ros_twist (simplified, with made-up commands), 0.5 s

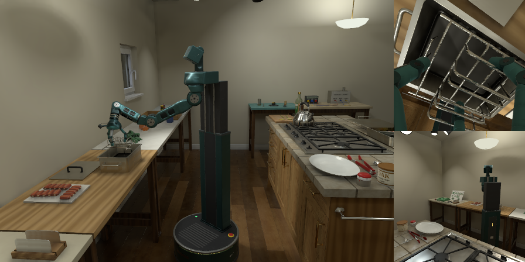R 521 -346 185, 0 0 -100, -77 -64 0, 101, tips 0 -59 153, 50 29 152, -51 30 153. Base. Camera 1351 1314 685, -68 -69 -24, -71 70 -3

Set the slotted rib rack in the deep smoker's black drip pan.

twist: {linear: {x: -0.011, y: -0.007, z: -0.111}, angular: {x: -0.14, y: -0.02, z: 0.00}}
gripper: {position: 0.085}
thumb: {thumb_x: 0.000, thumb_y: 0.000, thumb_z: 0.000}
index: {index_x: 0.000, index_y: 0.000, index_z: 0.000}
middle: {middle_x: 0.000, middle_y: 0.000, middle_z: 0.000}
cmd_vel: {linear: {x: 0.000, y: 0.000}, angular: {z: 0.000}}
